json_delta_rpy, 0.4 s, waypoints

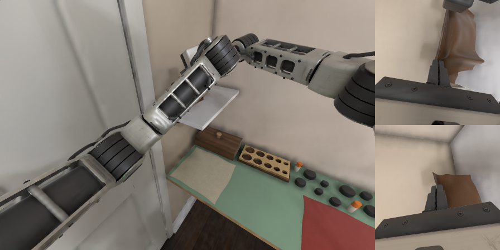R 760 -87 477, 83 35 -43, -27 -42 -87, 2. L 623 4 477, 84 34 -43, -28 -41 -87, 2. Base. Head 0 34. Camera 129 0 616, 83 0 -56, 0 -100 0

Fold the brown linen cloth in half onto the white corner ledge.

{"right": {"position": {"x": 2.8, "y": -4.2, "z": -3.6}, "rotation": {"roll": -0.1, "pitch": -0.2, "yaw": -0.4}, "grip": 0.00}, "left": {"position": {"x": -2.0, "y": -0.6, "z": -3.2}, "rotation": {"roll": 0.1, "pitch": 0.1, "yaw": 0.4}, "grip": 0.00}, "base": {"forward": 0.0, "left": -0.1, "turn_left": 0.0}, "head": {"pan": 0.2, "tilt": 0.0}}
